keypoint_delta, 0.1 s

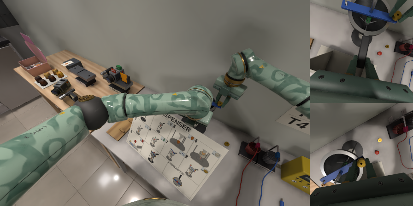R 311 435 406, 0 100 0, 66 0 -75, 23. L 164 445 313, 23 91 35, 85 -2 -52, 24. Base. Head 0 47. Camera 1538, 0 73 68, 100 0 0

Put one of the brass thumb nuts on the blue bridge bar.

R501500500518500504481500496 L499500500496500502505500497 B500500500
